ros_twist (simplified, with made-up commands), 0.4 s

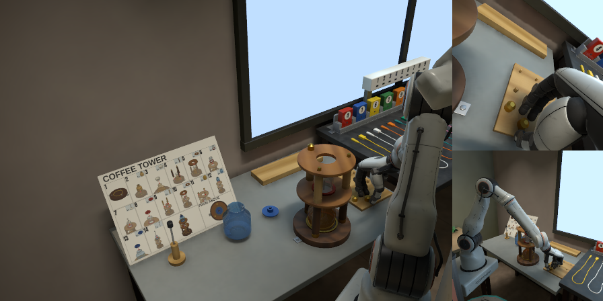R 317 -468 35, 0 1 -100, 87 -50 -1, 28, tips 21 42 176, 34 92 178, 9 91 178, -14 57 94, -30 56 85. Base. Camera -84 663 935, 59 -62 -52, -75 -66 -7

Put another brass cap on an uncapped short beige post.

twist: {linear: {x: -0.001, y: 0.001, z: -0.004}, angular: {x: 0.00, y: 0.00, z: 0.00}}
gripper: {position: 0.021}
thumb: {thumb_x: 0.000, thumb_y: 0.008, thumb_z: -0.001}
index: {index_x: 0.001, index_y: -0.009, index_z: -0.001}
middle: {middle_x: 0.000, middle_y: -0.012, middle_z: 0.000}
ring: {ring_x: 0.000, ring_y: 0.000, ring_z: 0.000}
little: {little_x: 0.000, little_y: 0.000, little_z: 0.000}
cmd_vel: {linear: {x: 0.000, y: 0.000}, angular: {z: 0.000}}
